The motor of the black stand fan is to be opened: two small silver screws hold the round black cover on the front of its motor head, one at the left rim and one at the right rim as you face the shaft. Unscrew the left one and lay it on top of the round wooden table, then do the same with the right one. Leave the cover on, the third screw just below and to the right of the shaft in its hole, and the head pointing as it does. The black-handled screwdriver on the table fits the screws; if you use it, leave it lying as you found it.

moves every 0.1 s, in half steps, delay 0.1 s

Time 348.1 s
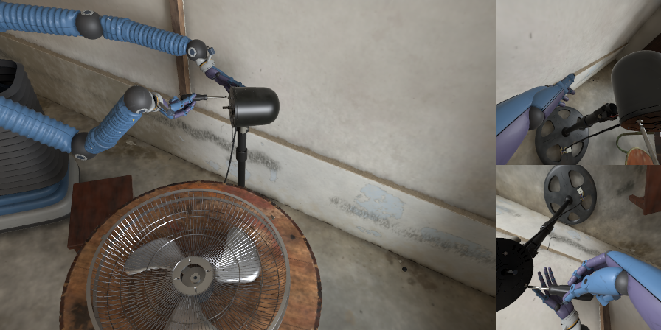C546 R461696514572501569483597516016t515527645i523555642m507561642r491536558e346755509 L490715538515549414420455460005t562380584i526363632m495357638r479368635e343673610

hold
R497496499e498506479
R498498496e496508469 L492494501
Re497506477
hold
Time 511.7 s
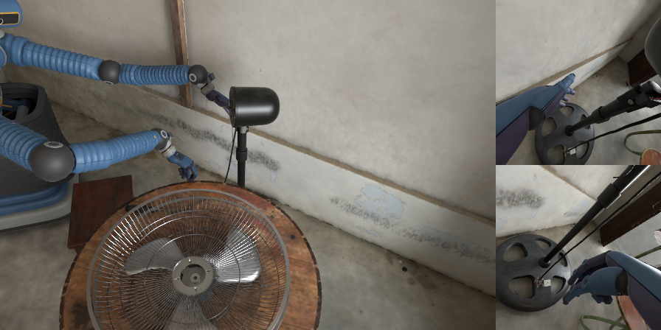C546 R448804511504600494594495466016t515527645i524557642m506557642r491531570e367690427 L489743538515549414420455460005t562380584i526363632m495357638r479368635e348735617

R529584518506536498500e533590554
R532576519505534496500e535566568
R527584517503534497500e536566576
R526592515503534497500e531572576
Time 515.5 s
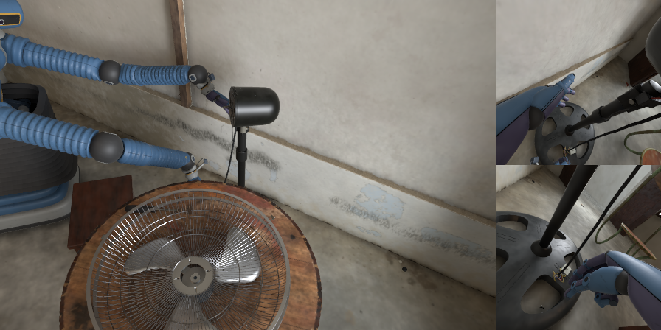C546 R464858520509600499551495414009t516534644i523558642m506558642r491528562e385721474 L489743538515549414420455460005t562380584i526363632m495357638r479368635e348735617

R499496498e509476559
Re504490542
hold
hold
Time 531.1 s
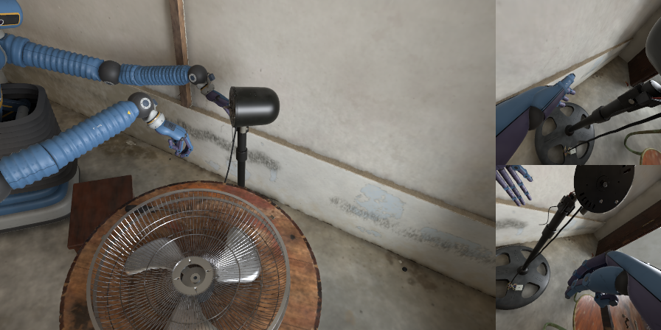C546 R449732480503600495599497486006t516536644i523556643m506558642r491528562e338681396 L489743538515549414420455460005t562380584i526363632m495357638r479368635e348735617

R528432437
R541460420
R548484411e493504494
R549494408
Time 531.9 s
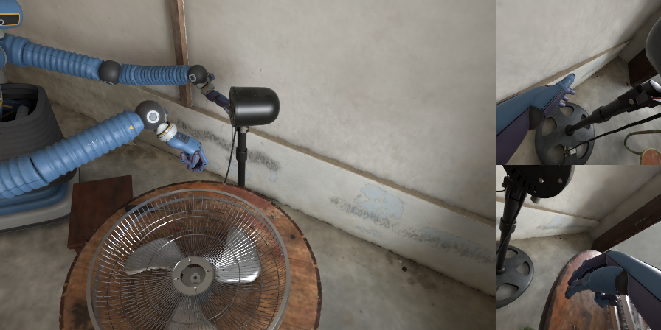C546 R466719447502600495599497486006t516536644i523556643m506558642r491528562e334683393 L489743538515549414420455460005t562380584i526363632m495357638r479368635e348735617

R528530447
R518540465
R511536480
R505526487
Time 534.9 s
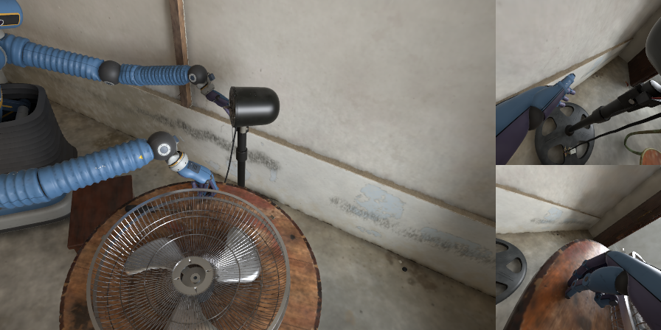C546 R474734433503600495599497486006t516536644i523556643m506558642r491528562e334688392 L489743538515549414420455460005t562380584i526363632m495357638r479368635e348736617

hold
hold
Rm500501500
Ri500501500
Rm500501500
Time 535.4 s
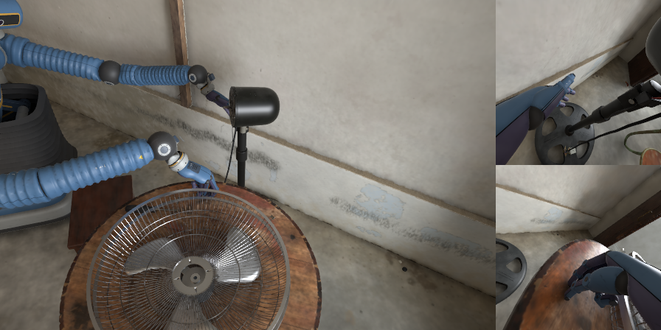C546 R474734433502600495599497486011t516533644i523557643m506560642r491528562e334688392 L489743538515549414420455460005t562380584i526363632m495357638r479368635e348736617

Rm500501500
Rt500499500i500501500m500501500
Rm500501500
Ri500501500m500501500
Ri500501500m500501500
Ri500501500m500501500
Ri500502500m500501500
R498492501m500501500
R498486501
R496476502
R496462502t500498500i500501500
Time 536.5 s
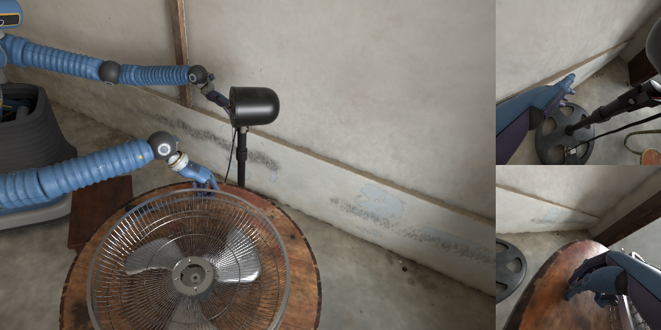C546 R474733433502600495599497486014t516533644i523560643m506563642r491528562e334688393 L489743538515549414420455460005t562380584i526363632m495357638r479368635e348736617

R498452501
R498446501
R498450501i500501500
R496462502
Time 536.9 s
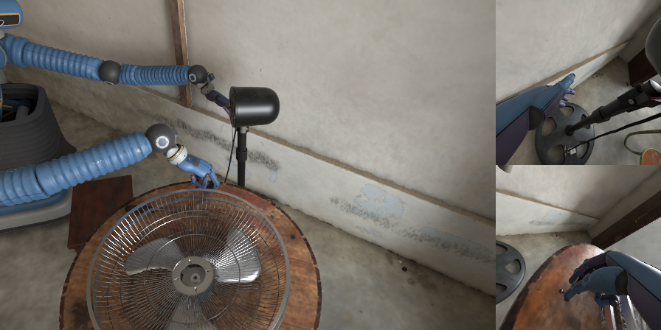C546 R474725433503600495599497486015t516532644i523561643m506563642r491528562e335686393 L489743538515549414420455460005t562380584i526363632m495357638r479368635e348735617

R499474503i500501500
Ri500501500
hold
hold
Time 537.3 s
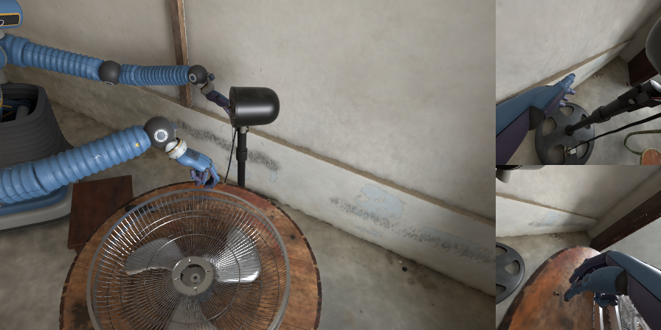C546 R474720433502600495599497486016t516532644i523562643m506563642r491528562e335685394 L489743538515549414420455460005t562380584i526363632m495357638r479368635e348736617

hold
R496494502
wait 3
Rt499498500i500503500m500501500
Rt499486502i500514502m500508501r500498506
Rt499467502i500530503m500523503r499500532
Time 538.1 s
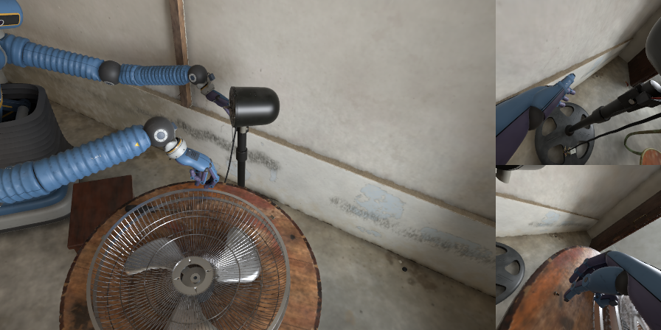C546 R474720433502600495599497486018t516531644i523565643m506563642r491528562e335685394 L489743538515549414420455460005t562380584i526363632m495357638r479368635e348736617

Rt500456498i499532501m500532502r498534568
Rt501460495i500532498m500533500r498570567
Rt500470493i500520497r499580540
Rt500484495m500516498
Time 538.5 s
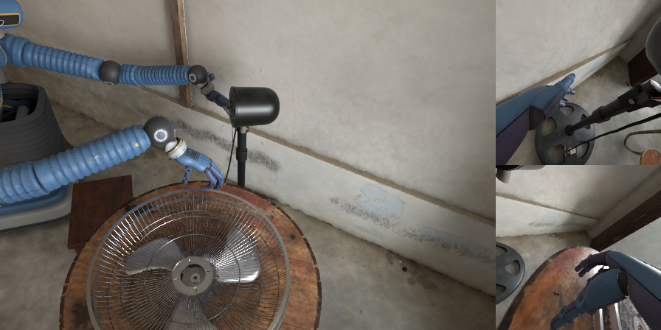C546 R474720433502600495599497486102t516484643i523604644m506599644r489574636e335685394 L489743538515549414420455460005t562380584i526363632m495357638r479368635e348736617

Ri500504499m500509498r500523499
hold
R497496503
Re509510505
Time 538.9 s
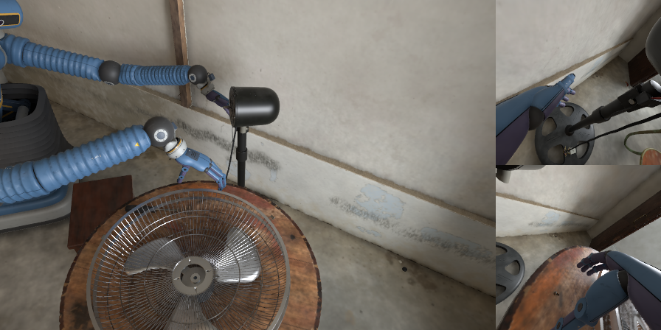C546 R474720433502600495599497486116t515473639i523611642m506611642r489611638e335685394 L489743538515549414420455460005t562380584i526363632m495357638r479368635e348736617

Re510522504
Re512530504
Re514532507
Re512528504
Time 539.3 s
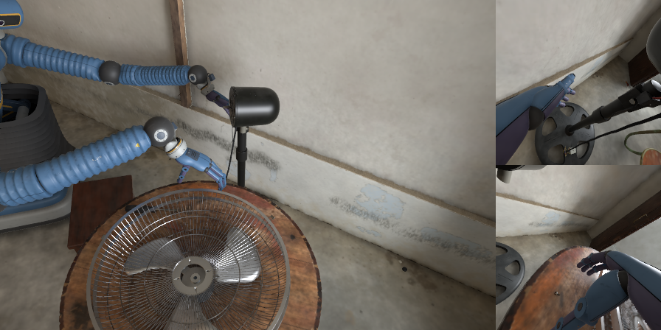C546 R474720433503600495599497486116t515473639i523611642m506611642r489611638e336688394 L489743538515549414420455460005t562380584i526363632m495357638r479368635e348736617

Re513530505 Le504500488
Re512534508
Re515530509
Re512526508
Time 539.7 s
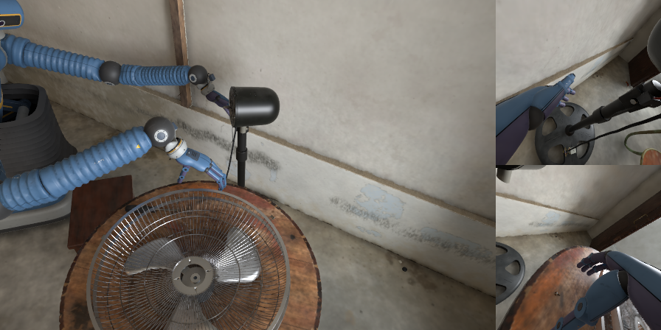C546 R475720433503600495599497486116t515473639i523611642m506611642r489611638e337694394 L489743539515549414420455460005t562380584i526363632m495357638r479368635e348736617

Re515532509
Re515532509
Re515532511
Re513530510 L496492502
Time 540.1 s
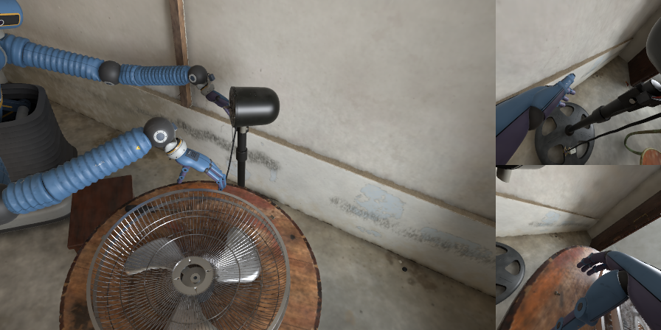C546 R474720433502600495599497486116t515473639i523611642m506611642r489611638e339700394 L489744538515549414420455460005t562380584i526363632m495357638r479368635e348736617

Re513530512
Re513532512
Re513534512
Re513534512
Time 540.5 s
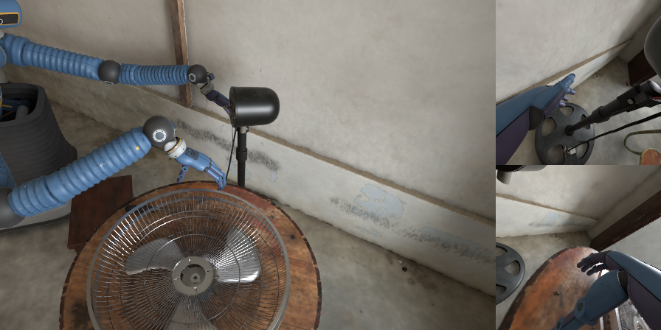C546 R474720433503600495599497486116t515473639i523611642m506611642r489611638e340705396 L489743538515549414420455460005t562380584i526363632m495357638r479368635e348735617

Re514534514
Re515534515
Re516538517
Re517542519
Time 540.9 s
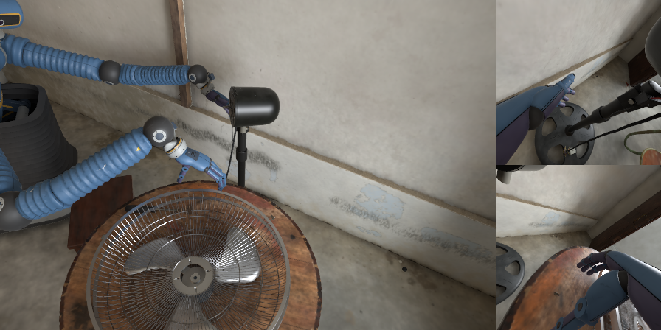C546 R474720433503600495599497486116t515473639i523611642m506611642r489611638e342711397 L489743538515549414420455460005t562380584i526363632m495357638r479368635e348736617

Re517542521
Re518542523
Re518540523
Re520544527
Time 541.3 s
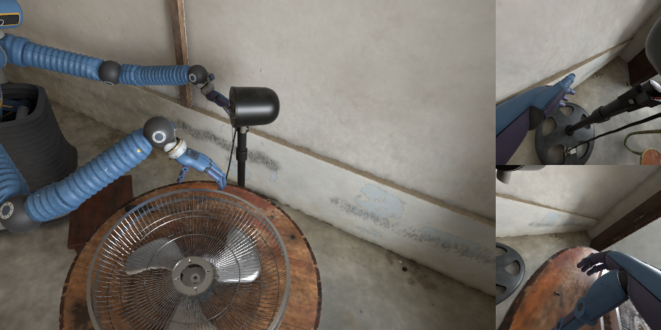C546 R474720433503600495599497486116t515473639i523611642m506611642r489611638e345719401 L489743538515549414420455460005t562380584i526363632m495357638r479368635e348735617

Re520546528
Re521544530
Re520546533
Re522546537
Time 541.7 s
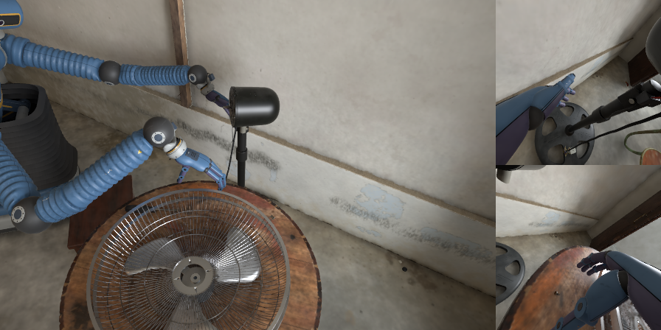C546 R474720433503600495599497486116t515473639i523611642m506611642r489611638e348727405 L489743538515549414420455460005t562380584i526363632m495357638r479368635e348736617

Re522544538
Re523546540
Re525544544
R498494501e524544547
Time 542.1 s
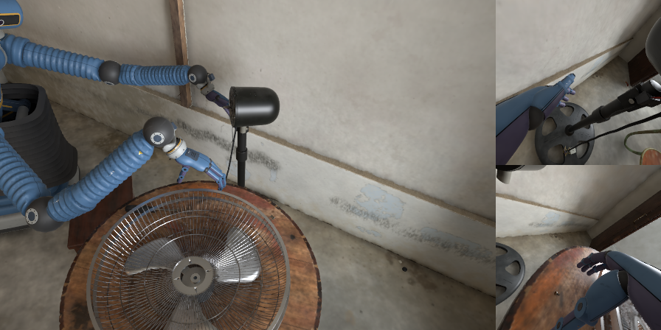C546 R474720433503600495599497486116t515473639i523611642m506611642r489611638e352736412 L489743538515549414420455460005t562380584i526363632m495357638r479368635e348736617

Re524540548
Re523540551
Re524538553
Re522536554
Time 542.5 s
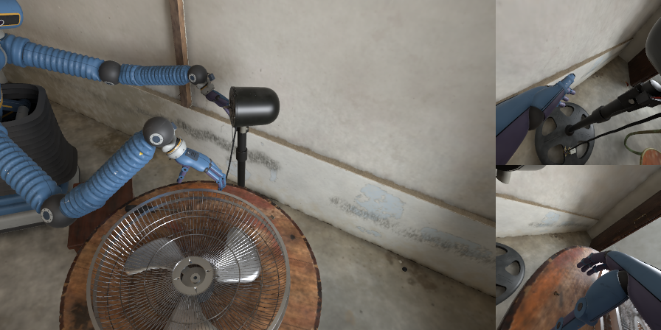C546 R474720433502600495599497486116t515473639i523611642m506611642r489611638e356744421 L489743538515549414420455460005t562380584i526363632m495357638r479368635e348736617

Re523534555
Re524532557
Re522528558
Re523526560
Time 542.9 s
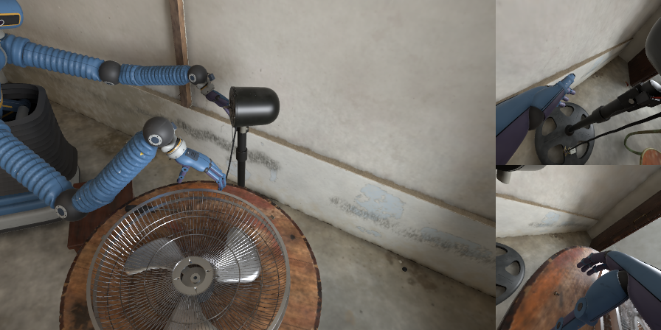C546 R474720433502600495599497486116t515473639i523611642m506611642r489611638e361750432 L489743538515549414420455460005t562380584i526363632m495357638r479368635e348736617

R498492501e523522560
Re521520561
Rt500501500i500499500m500499500e521516561
R492490501499506498500t500504502i500496500m500496500r500496500e511514543 L496484502500502496500
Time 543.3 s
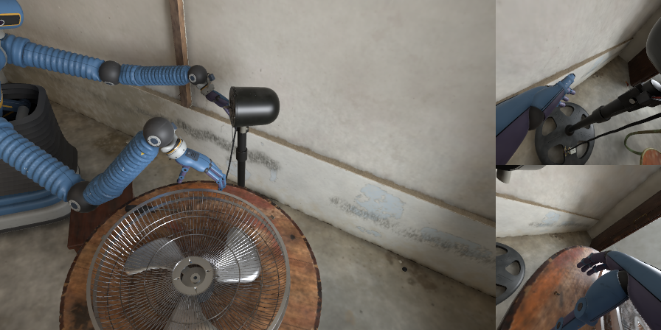C546 R474720433502600495599497486116t515473639i523611642m506611642r489611638e366755444 L489743538515549414420455460005t562380584i526363632m495357638r479368635e348736617

R480490499499514498500t500507503i500492500m500492500r500493500e501516519 L494476502502504490500e502490504
R468488496500524500500t500509502i500490499m500490500r500490500 L495462504506508482500e503484518
R457484496502532499500t500510501i500490500m500489500r500490500 L493448505509512475500e504478526
R453482496502536499500t499508502i500490500m500489500r500489500 L494442507510514472500e504476531
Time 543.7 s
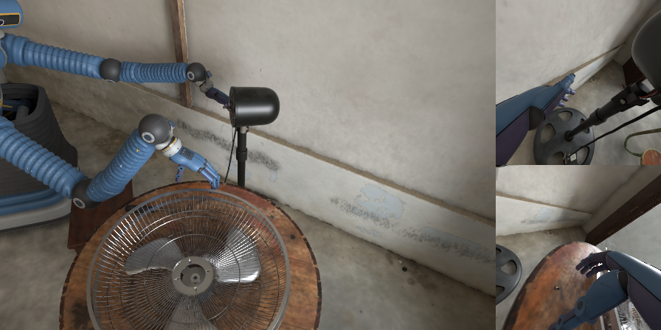C546 R470719432503600495596496473105t515482642i523601642m506602642r489602638e367757450 L489738539516550415415464463005t562380584i526363632m495357638r479368635e348734620

R452480494502536499500t499510500i500490500m500489500r500489500 L493438505508514473500e504472531
R452482494502536499500t500511500i500489500m500489500r500489500 L493442505508514473500e503472529
R452482494502538499500t500512500i500489500m500489500r500489500 L493440505508514473500e503468527
R456478494502534499500i500489500m500489500r500490500e513514553 L493444505507512475500e502470521
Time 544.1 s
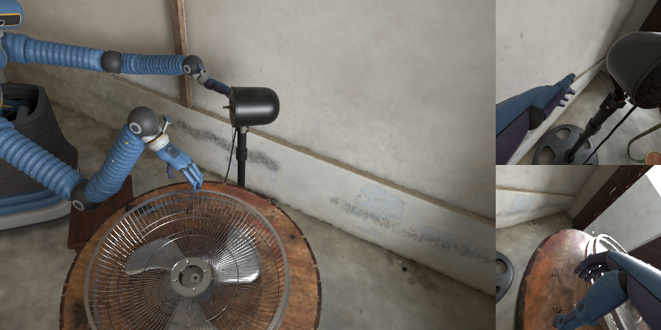C546 R460716431503600496586496448078t515495642i523588642m506588642r490588638e366760450 L488726540518553417406485470005t562380584i526363632m495357638r479368635e349729630

R464484496500528500500t500503501i500489500m500489500r500490500e533516616 L493454505506510478500e502476514
R468490502501524502500t500503498i500489500m500489500r500490500e529512611 L495464504505510481500e501480508
R465490499501526502500t501505498i500495500m500495500r500495500e518506586 L498462501505510481500e503474503
R458486492500532500500t500505500i500496500m500496500r500496500e516502582 L500450496508512477500e504466500
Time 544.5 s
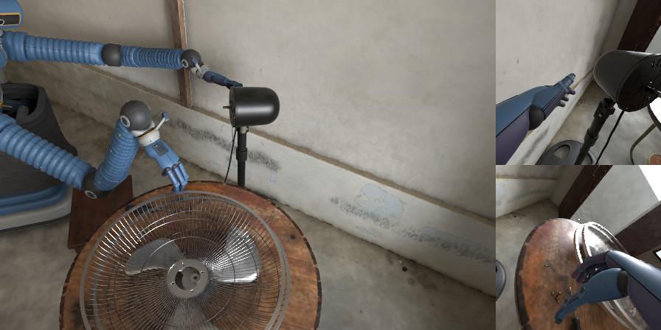C546 R452714430503600498573496431060t515499643i523574642m506574642r490575638e370763466 L488718540520554418403501477005t562380584i526363632m495357638r479368635e349723636

R454490489500536500500t500507501i500498500r500498500e513502579 L504448494508514473500e506462493
R453498485501536502500e508506562 L508452494508514473500e507466484
R453502480501536502500t500505501e503508549 L511452491508514473500e507468475
R454502478500538500500t500505500e502508540 L511450489510514472500e507472469
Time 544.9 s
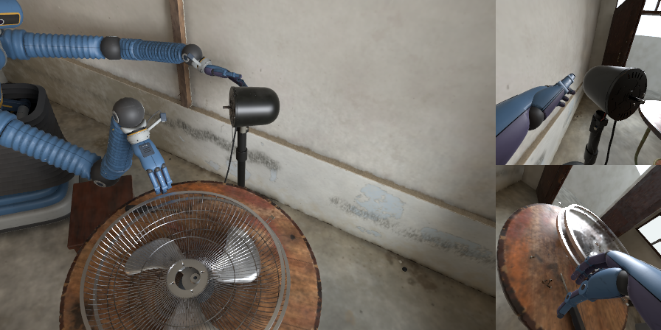C546 R443713427503600499553497415050t515506644i523571642m506572642r490572638e373762481 L490708539522555420403521488005t562380584i526363632m495357638r479368635e350714637

R454500478500538500500t500501500e500506537 L511450489509514470500e507476465
R454500478500538500500t500505501i500497500m500498500e501502539 L511450491507514471500e507482458
R454502478500536500500t500502500i500499500m499500500e502500542 L511452491508512473500e506488452
R454504478502536499500t500502500i500501500e502498542 L508456488508512473500e506492446
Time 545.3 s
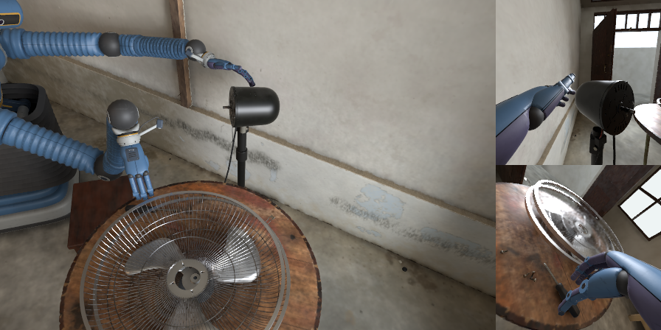C546 R433714422503600499527498404045t515511644i523570642m506571642r490572638e374762489 L493699537525556421409541500005t562380584i526363632m495357638r479368635e351707633

R453508480503536501500i500502500m500501500e502498547 L507468484508514473500e506498441
R453516480501532502500e501498560 L506484478507512475500e505504438
R459526484501526502500e497506555 L503500475507510480500e504512442
R468528490500518500500e489520531 L499506477505506485500e504514451
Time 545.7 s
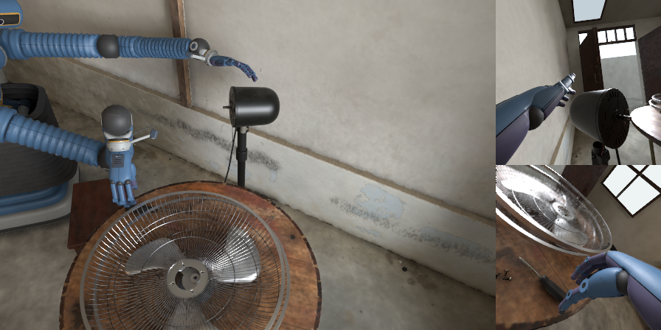C546 R423718418504600500502500400045t515512644i523571642m506571642r490572638e375761499 L496695532528555422418557511005t562380584i526363632m495357638r479368635e352705624

R478520494498510501500e487524510 L497504486502504490500e502512462
R488506498 L495500493e501508471
Le500504478
R498494501500500500500
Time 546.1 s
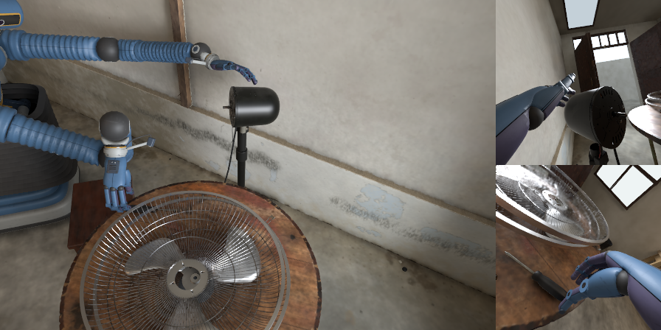C546 R420722417503600499496499400045t515512644i523571642m506571642r490572638e374763503 L496696529529555422422561514005t562380584i526363632m495357638r479368635e352707620

hold
hold
hold
hold
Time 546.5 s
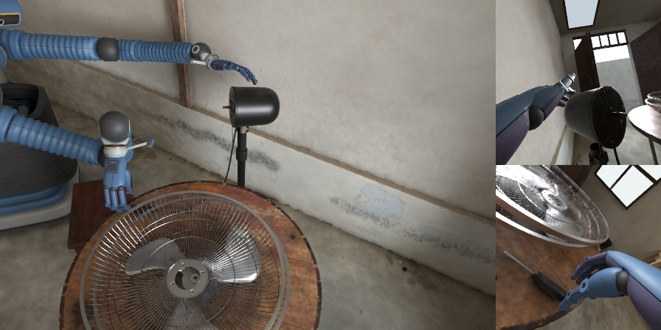C546 R420722417503600499495500400045t515512644i523571642m506571642r490572638e374763503 L496696529529555422422561514005t562380584i526363632m495357638r479368635e352706620

hold
R496516502
R496536502 L494494502
R496542502
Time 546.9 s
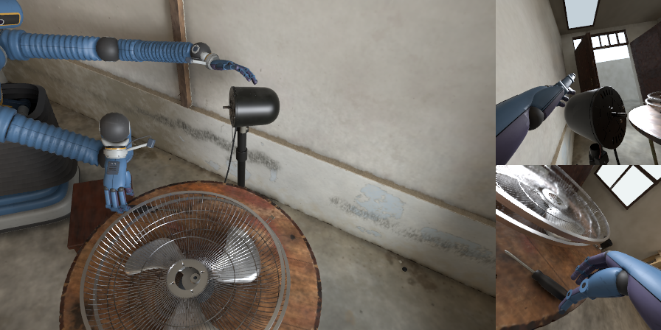C546 R419725417504600500495500400045t515512644i523571642m506571642r490572638e373764503 L496696530529555422422561514005t562380584i526363632m495357638r479368635e352706620

R496532502
R496516502
hold
hold
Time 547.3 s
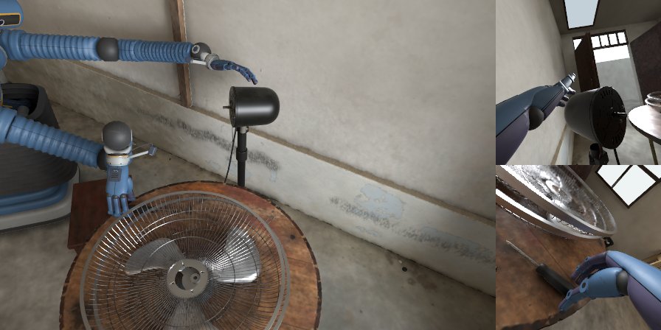C546 R419731417504600499496500400045t515512644i523571642m506571642r490572638e370769505 L496696529529555422422561514005t562380584i526363632m495357638r479368635e352706620

hold
R498498501
R498500501
R498504501
R498504501
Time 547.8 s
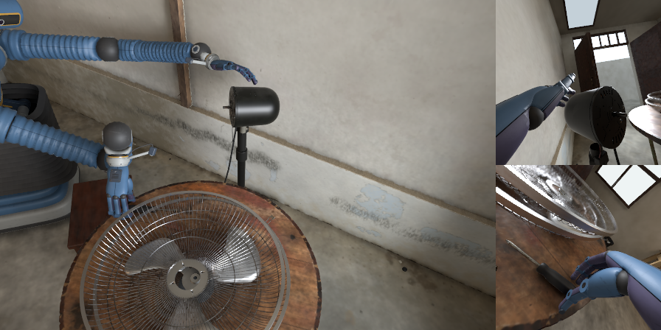C546 R419732417503600499495500400045t515512644i523571642m506571642r490572638e370770505 L496696529529555422422561514005t562380584i526363632m495357638r479368635e352706620

R498504501
R498504501
R498504501
R498504501
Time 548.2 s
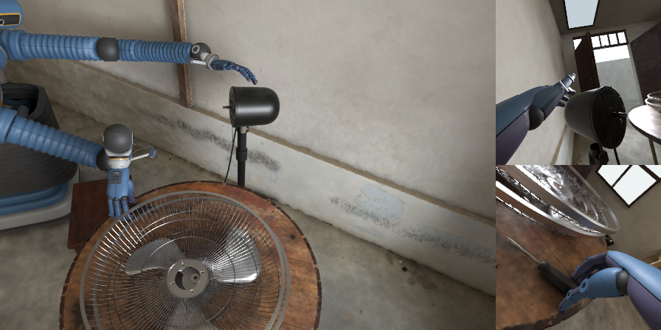C546 R419734417503600499495500400045t515511644i523571642m506571642r490572638e369771505 L496696530529555422422561514005t562380584i526363632m495357638r479368635e352706620

R498496501 L494496500
hold
hold
hold
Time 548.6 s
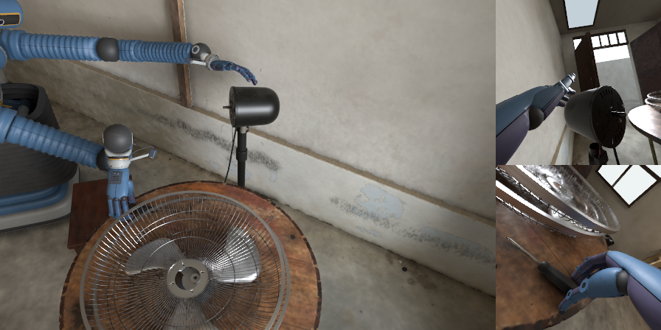C546 R419734417503600500495500400045t515511644i523571642m506571642r490572638e369771506 L496697529529555422422561514005t562380584i526363632m495357638r479368635e352707620

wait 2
Rt500502500i500498500m500498500r500498500
Rt500505500i500495500m500495500r500495500
Rr500495500
Rt500505500i500495500m500495500r500495500
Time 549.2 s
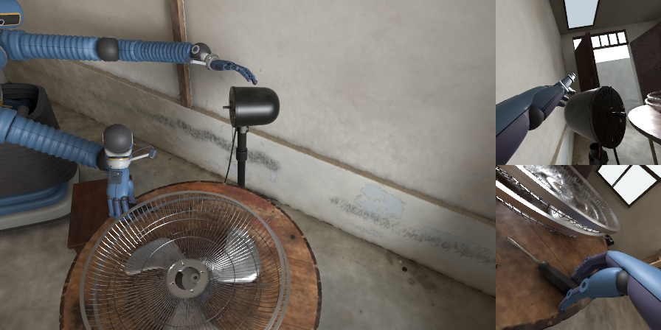C546 R419734417503600500495500400042t515513644i523569642m506569642r490570638e369771506 L496696529529555422422561514005t562380584i526363632m495357638r479368635e352707620

Rt500505500i500495500m500495500r500495500
Rt500505500i500495500m500495500r500495500
Rt500505500i500495500m500495500r500495500
Rt500505500i500495500m500495500r500495500
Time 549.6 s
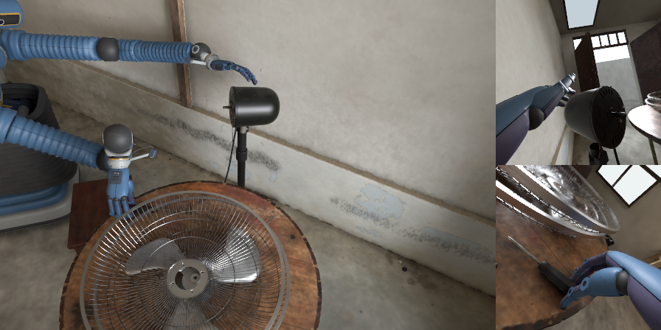C546 R419734417503600500495500400030t515518644i523563642m506563642r490564638e369771506 L496696529529555422422561514005t562380584i526363632m495357638r479368635e352707620

Rt499500500i500499500m500495500r500495500
Rt500507500i499496498m500499499r500495500
Rt501520500i499491496m500497498
Rt501532498i498486494m500494496
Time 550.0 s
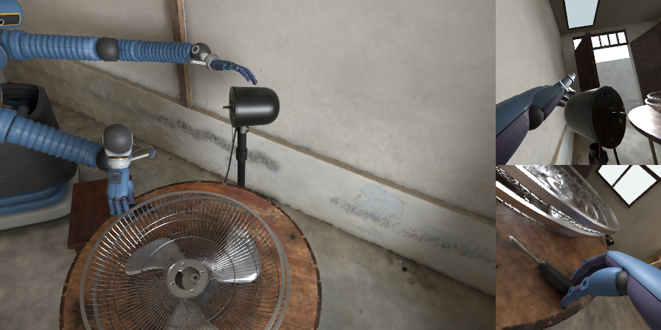C546 R419734417503600500495500400026t515519644i523561642m506560642r490557638e369771506 L496696529529555422422561514005t562380584i526363632m495357638r479368635e352707620

R498496501t502532498i498485494m500492496
Rt502531498i498483494m499490496r500499500
Rt503530498m499489496
Rr500499500
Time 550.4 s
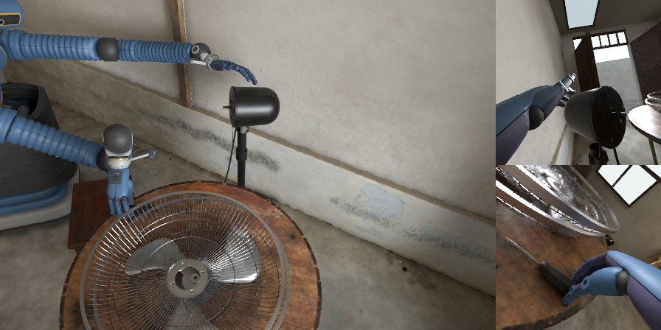C546 R419734417503600500495500400022t514523644i523560642m506561642r490555638e369771506 L496696529529555422422561514005t562380584i526363632m495357638r479368635e352707620

Rt504530498
hold
hold
hold
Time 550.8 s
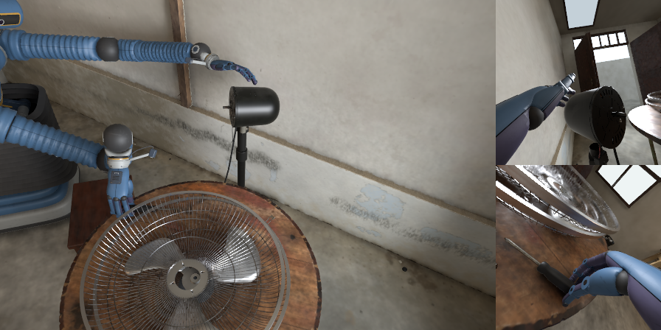C546 R419734417503600500495500400022t514524645i524560642m506561642r490555638e369771506 L496696529529555422422561514005t562380584i526363632m495357638r479368635e352707620

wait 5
Rt505530497i497482493
hold
hold
Rm500489496r500492498
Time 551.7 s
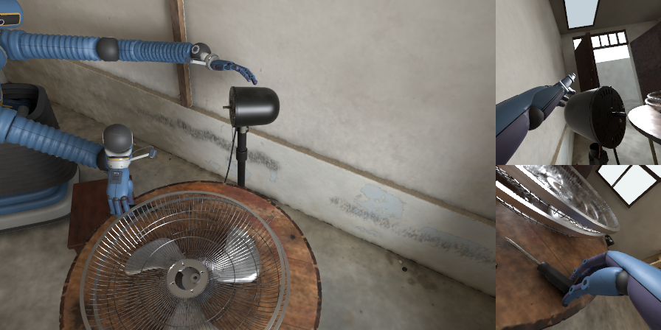C546 R419734417503600500495500400022t515523645i524560642m506561642r490555638e369771506 L496696529529555422422561514005t562380584i526363632m495357638r479368635e352707620

hold
hold
hold
hold
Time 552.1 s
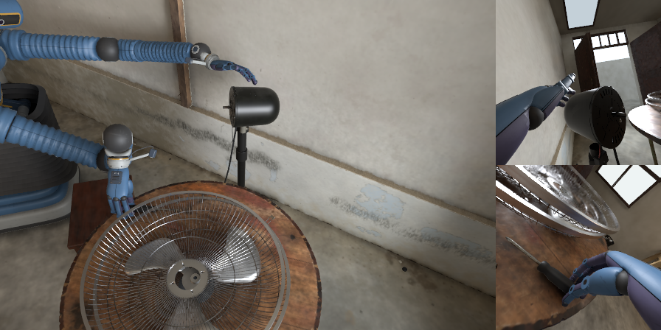C546 R419734417503600500496500400022t515523644i524560642m506561642r490547636e369771506 L496696529529555422422561514005t562380584i526363632m495357638r479368635e352707620

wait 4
R498482501500500496500
R497464503502500490500
R495446515503500486500
R496438528501500482500
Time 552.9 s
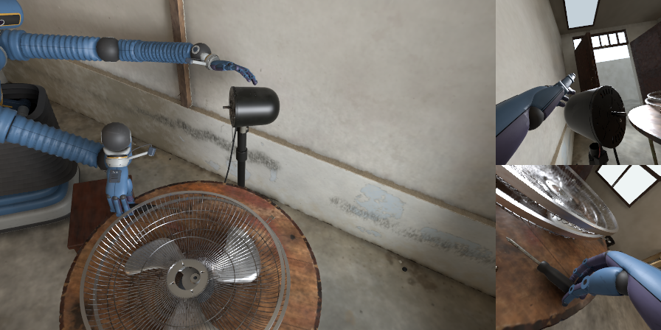C546 R419731417506600500496501400022t515523645i524560642m506561642r490547636e370769506 L496696529529555422422561514005t562380584i526363632m495357638r479368635e352707620

R499444539502500484500
R500454543502500488500
R500466537501500491500 L496496502
R500474526501500493500
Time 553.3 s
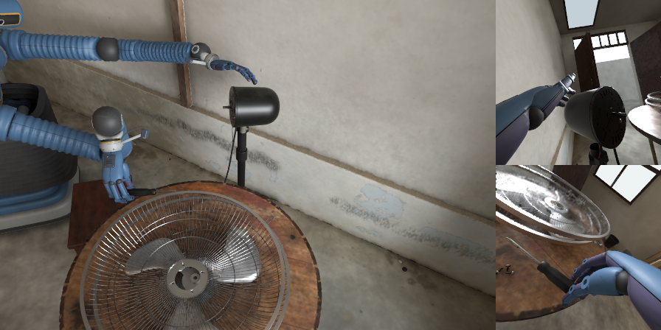C546 R420720424517599502496503400022t515523645i524560642m506561642r490547636e373763511 L496696529529555422422561514005t562380584i526363632m495357638r479368635e352707620

R499486513
hold
hold
hold
